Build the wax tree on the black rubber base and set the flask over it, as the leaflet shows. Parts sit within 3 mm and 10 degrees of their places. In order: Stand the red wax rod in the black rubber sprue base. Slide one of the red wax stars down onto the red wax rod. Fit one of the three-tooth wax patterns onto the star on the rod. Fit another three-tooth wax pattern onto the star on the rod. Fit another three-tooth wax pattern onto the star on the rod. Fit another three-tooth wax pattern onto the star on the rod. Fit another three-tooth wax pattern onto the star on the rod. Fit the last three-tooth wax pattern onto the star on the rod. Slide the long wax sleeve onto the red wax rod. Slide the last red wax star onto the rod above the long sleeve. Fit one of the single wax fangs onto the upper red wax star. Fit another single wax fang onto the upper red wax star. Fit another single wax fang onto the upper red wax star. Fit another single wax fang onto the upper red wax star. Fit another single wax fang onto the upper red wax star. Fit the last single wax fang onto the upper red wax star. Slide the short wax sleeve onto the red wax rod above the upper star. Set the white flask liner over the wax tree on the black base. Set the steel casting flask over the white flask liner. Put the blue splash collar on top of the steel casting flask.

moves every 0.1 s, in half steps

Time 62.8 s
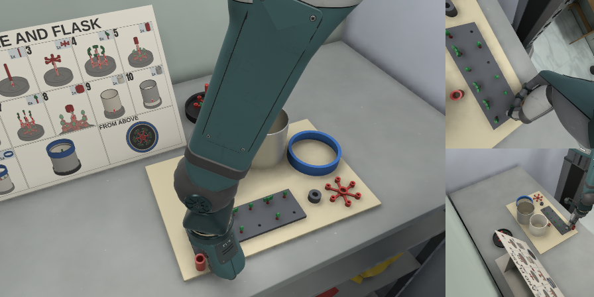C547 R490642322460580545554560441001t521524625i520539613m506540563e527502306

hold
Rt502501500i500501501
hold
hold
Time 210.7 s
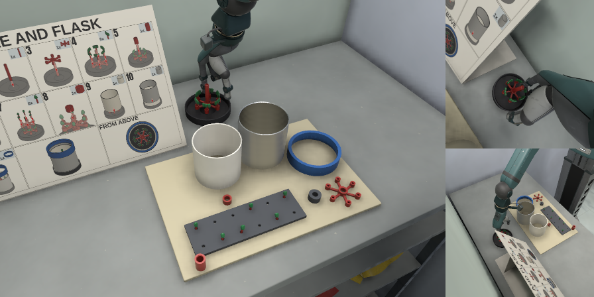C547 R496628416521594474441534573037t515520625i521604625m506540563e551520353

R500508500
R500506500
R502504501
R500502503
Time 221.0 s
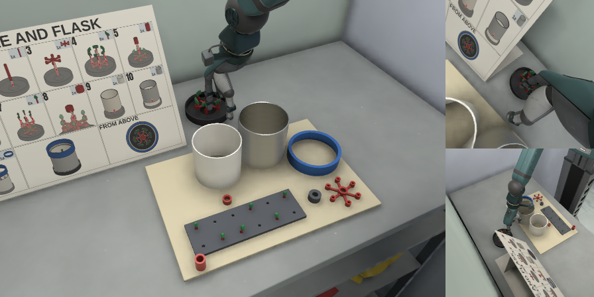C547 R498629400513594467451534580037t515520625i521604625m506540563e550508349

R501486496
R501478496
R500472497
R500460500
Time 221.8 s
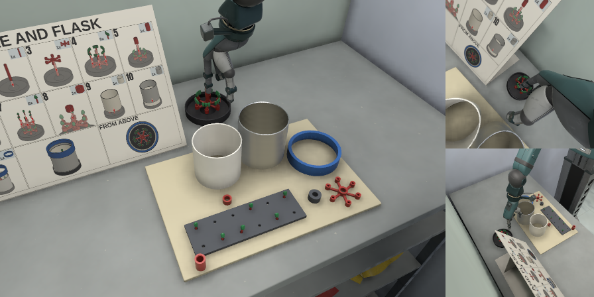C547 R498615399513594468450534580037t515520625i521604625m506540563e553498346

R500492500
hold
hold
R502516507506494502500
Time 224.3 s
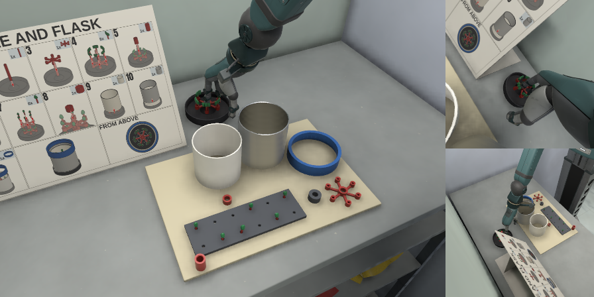C547 R498632406509599489436515575037t515520625i521604625m506540563e551508350

hold
hold
hold
hold
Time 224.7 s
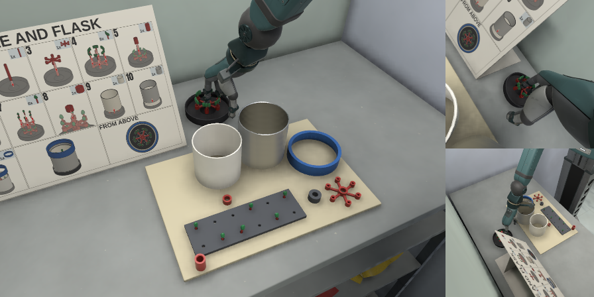C547 R498632406509599489436515575037t515520625i521604625m506540563e551508350

hold
R502496501
R500492503
R500488503
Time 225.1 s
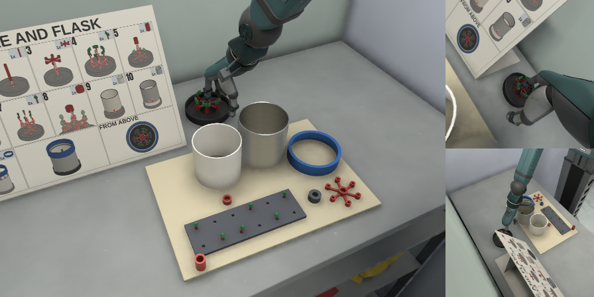C547 R498631406509599489436515575037t515520625i521604625m506540563e551508350

R500482500
R500474497
R499466494500498500500
R501454493
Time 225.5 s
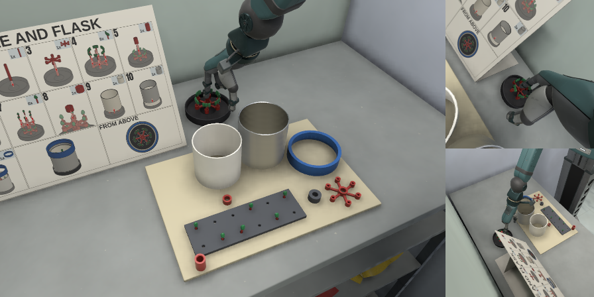C547 R498627406509599489436515575037t515520625i521604625m506540563e552504349

R499442494
R501446496500500500500
R500458497
R500478500
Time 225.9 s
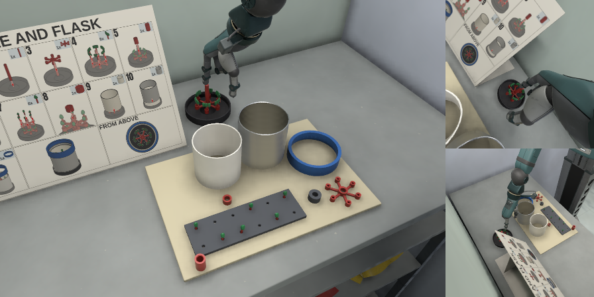C547 R498616405509599489435514575037t515520625i521604625m506540563e554496346

hold
hold
R500500500
Rt500489500i501503499m500498506
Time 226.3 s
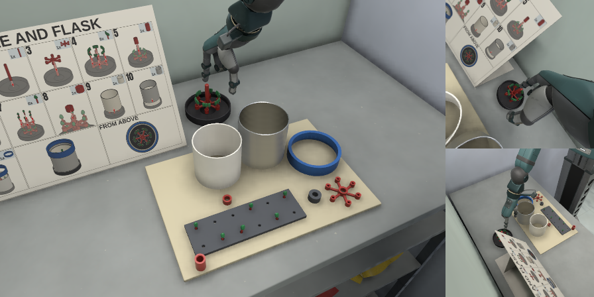C547 R498615405509599489435515575037t515520625i521604625m506540563e555495345

Ri501497501m500500509
Rt500491500i501483504m500501509
Ri503483504m500502510
Ri502483503m500502510
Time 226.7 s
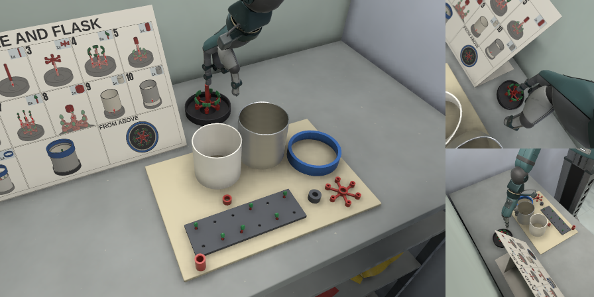C547 R498615405509599489435515575040t515510625i523590628m506540576e555495345

Ri501483501m500503510
Ri499483500m500502508
Ri499483499m500501506
Ri498483498m500499505
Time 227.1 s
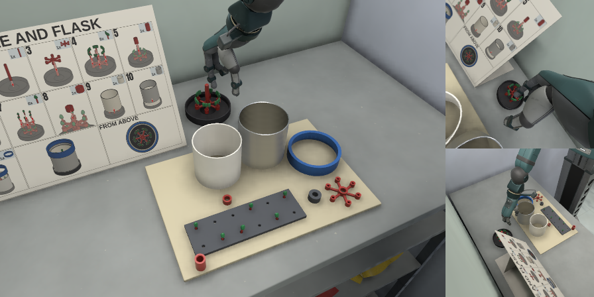C547 R498615405509599489435515575031t515509625i523569628m506542586e555495345

Ri498483497m500499505
Ri499485496m500499505
Rm500499505
Ri500495498m500500505
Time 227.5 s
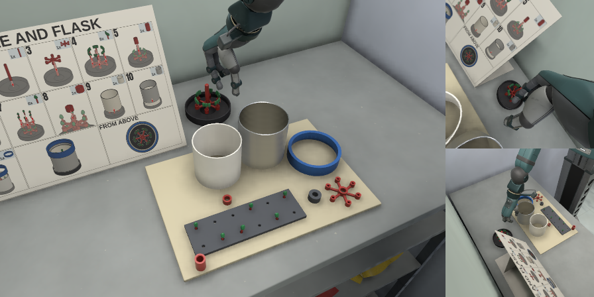C547 R498615405509599489435515575022t515509625i521552624m506541592e555495345

R500498497i499497498m500500505
R497486487500498500500m500500505
R494476472m500500505
R492478444500494503500m500500505
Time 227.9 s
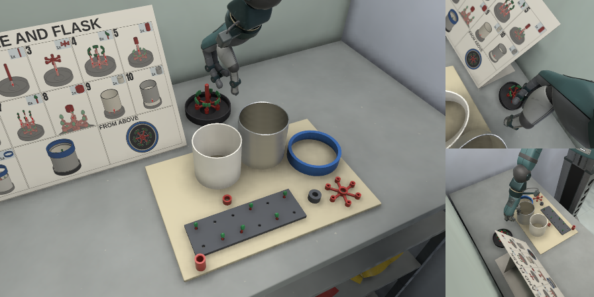C547 R497612401509599489434514574021t515509625i520550623m506541599e555492344

R486490419500490503500m500501505
R480500395499486502500m500501505
R475506379499484502500m499501505
R474506370500482503500m499501505
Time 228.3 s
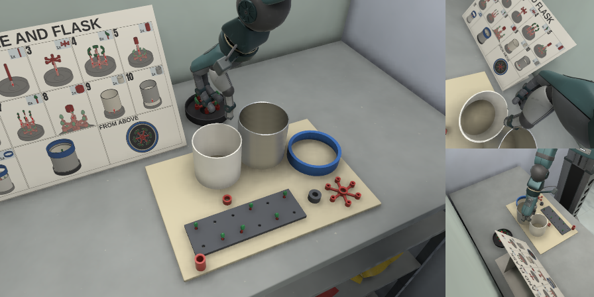C547 R493612379508599490427513567022t515509625i520550623m505542606e552485335

R475506366500480503500m500501505
R475512366499478502500m500502505
R477522367499478502500m500502505
R481532368499478502500m500502505
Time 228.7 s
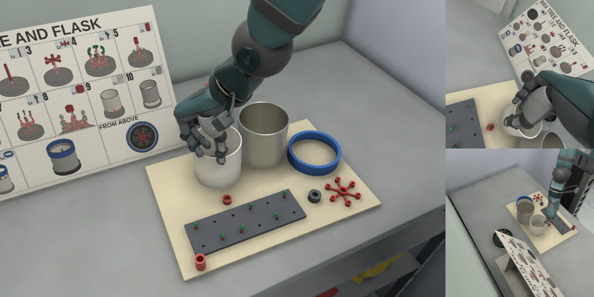C547 R488615352508599492417511554023t515509625i520550623m505544612e547482324

R483540370499478504500m500502505
R486544372500476503500m500502505
R488546379499476502500m500503505
R490546396499480502500m500503505
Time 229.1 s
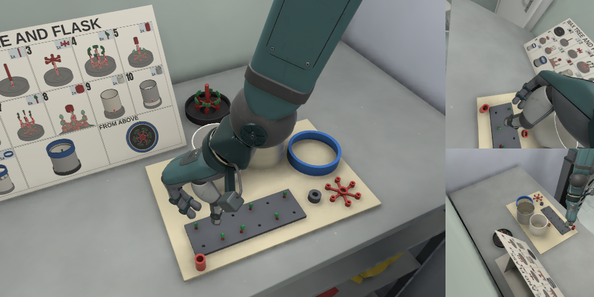C547 R486624327508599493409510539024t515509625i520550623m505547619e539486314

R492544418499484502500m500503504
R495540447499490502500
R496534471499494502500
R497520487
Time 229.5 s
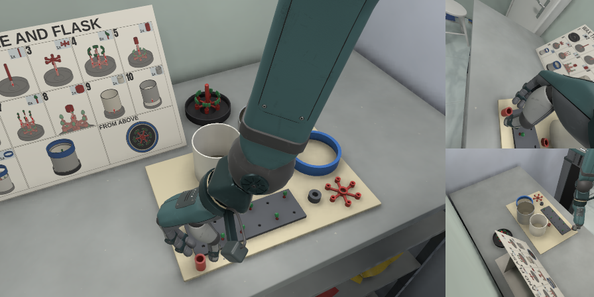C547 R485632318508599493406509533025t515509625i520550623m505550622e533492309

R499506494
hold
hold
R499514502t500499500
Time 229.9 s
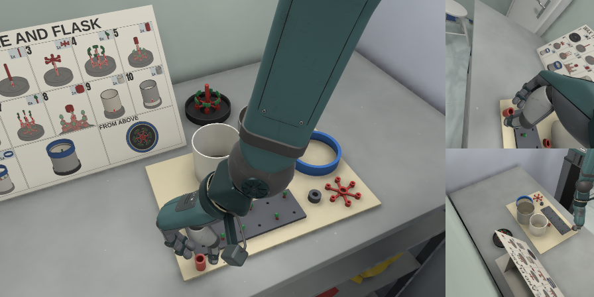C547 R484632317507599493406509533025t515509625i520550623m505550622e532493308

R499526502
R500528500
R502520501500500500500
R503512500
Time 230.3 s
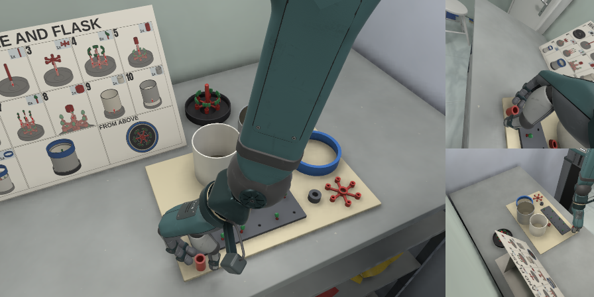C547 R485638317508599493406510533026t515509625i520550623m505550622e530497309

hold
R500500500
hold
Rt499508500
hold
Rt499508500
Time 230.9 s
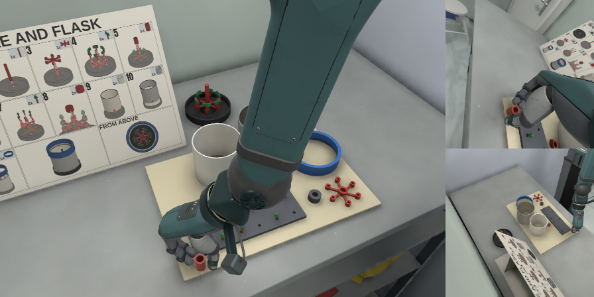C547 R485638317508599493406509533021t514514625i520550623m505550622e530498309

Rt500506500
Rt500506500
Rt501506500
Rt501505500
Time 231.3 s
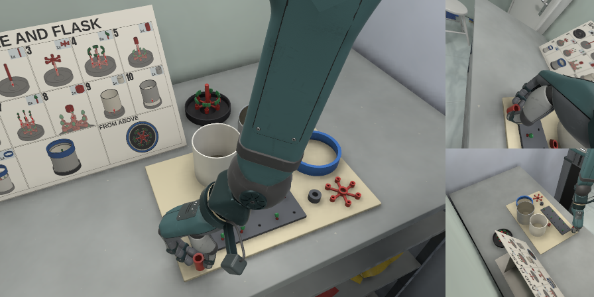C547 R485638317508599493406509533014t514520625i520550623m505550622e530498309

Rt501505500
Rt500504500
hold
Rt499504500i500498500m500500499
